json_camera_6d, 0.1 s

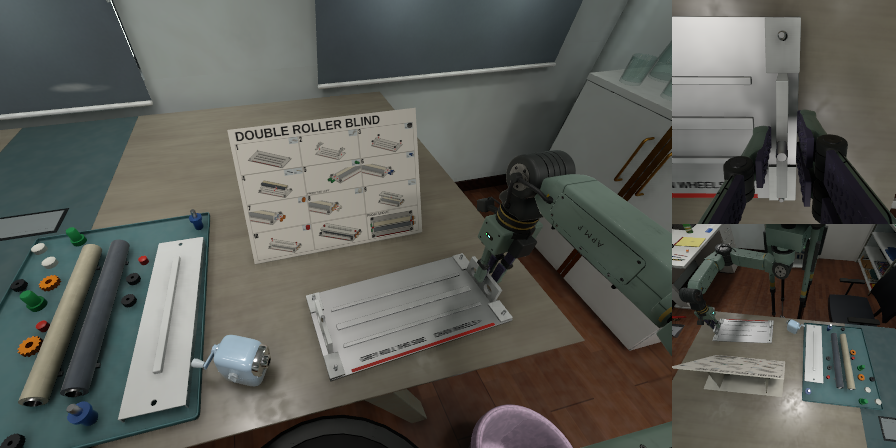R 314 100 668, 0 72 70, 95 -21 22, 20. Base. Head 2 45. Camera 1345, 0 -71 -70
{"arm": {"position": [0.314, 0.100, 0.668], "rotation": [-0.305, -0.662, 0.685, 0.952, -0.213, 0.218], "gripper": 0.020}, "base": [0.000, 0.000, 0.000], "head": [0.031, 0.780]}

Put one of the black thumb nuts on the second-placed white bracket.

{"arm": {"position": [0.312, 0.079, 0.648], "rotation": [-0.313, -0.660, 0.683, 0.950, -0.222, 0.220], "gripper": 0.040}, "base": [0.000, 0.000, 0.000], "head": [0.033, 0.781]}
